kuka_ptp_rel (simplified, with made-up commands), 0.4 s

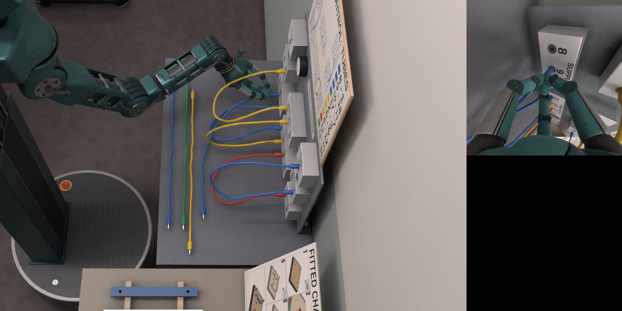R joints -31 30 74 -6 -78 66, 644 218 905, 82 -27 -51, 31 -54 78, 0, tips 0 -8 154, 3 1 153, -8 4 154. Torso joints 686. Base. Camera 426 -769 2428, 7 45 -89, 100 -3 6

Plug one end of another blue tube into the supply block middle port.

PTP_REL {A1 1.41, A2 0.21, A3 -3.91, A4 -0.15, A5 7.84, A6 -4.07}
GRIP(56.0)
